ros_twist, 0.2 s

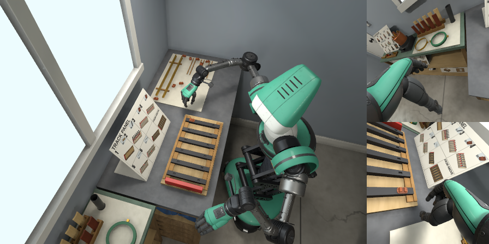R 490 -346 899, 2 7 -100, 86 51 5, 16, tips 15 25 124, 15 69 125, 7 43 73, -10 41 65, -21 39 59. L 515 386 1026, 1 -1 -100, -99 -17 -1, 96, tips 15 12 123, 21 -106 124, 4 -106 125, -13 -107 122, -28 -104 102. Base. Camera 662 646 2046, -8 -60 -80, -99 14 0

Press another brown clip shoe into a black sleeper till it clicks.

right_twist: {linear: {x: 0.004, y: -0.148, z: 0.001}, angular: {x: -0.02, y: -0.04, z: -1.22}}
right_gripper: {position: 0.015}
right_thumb: {thumb_x: 0.000, thumb_y: 0.000, thumb_z: 0.000}
right_index: {index_x: 0.000, index_y: 0.000, index_z: 0.000}
right_middle: {middle_x: 0.000, middle_y: 0.000, middle_z: 0.000}
right_ring: {ring_x: 0.000, ring_y: 0.000, ring_z: 0.000}
right_little: {little_x: 0.002, little_y: 0.000, little_z: 0.007}
left_twist: {linear: {x: 0.000, y: 0.000, z: 0.000}, angular: {x: 0.00, y: 0.00, z: 0.00}}
left_gripper: {position: 0.096}
left_thumb: {thumb_x: 0.000, thumb_y: 0.000, thumb_z: 0.000}
left_index: {index_x: 0.000, index_y: 0.000, index_z: 0.000}
left_middle: {middle_x: 0.000, middle_y: 0.000, middle_z: 0.000}
left_ring: {ring_x: 0.000, ring_y: 0.000, ring_z: 0.000}
left_little: {little_x: 0.000, little_y: 0.000, little_z: 0.000}
cmd_vel: {linear: {x: 0.000, y: 0.000}, angular: {z: 0.00}}
